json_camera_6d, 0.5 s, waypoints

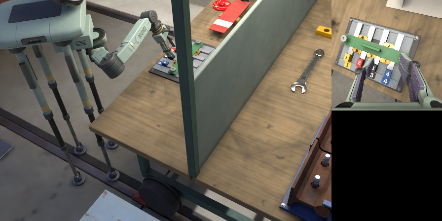R 34 -346 2185, 49 57 66, -23 82 -53, 61. Base. Camera 1507, -10 -68 -73
{"arm": {"position": [0.034, -0.346, 2.185], "rotation": [0.839, -0.110, -0.534, -0.229, 0.818, -0.528], "gripper": 0.061}, "base": [0.000, 0.000, 0.000]}

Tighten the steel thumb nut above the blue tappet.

{"arm": {"position": [0.031, -0.387, 2.185], "rotation": [0.716, -0.525, -0.461, 0.096, 0.727, -0.680], "gripper": 0.100}, "base": [0.000, 0.000, 0.000]}
